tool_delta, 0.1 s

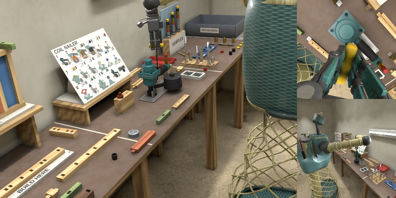R -14 553 1863, 1 100 0, 3 0 100, 17. Base. Camera 845, -4 42 91, 100 9 0

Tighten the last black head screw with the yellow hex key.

R500501501501501553483 B500500500
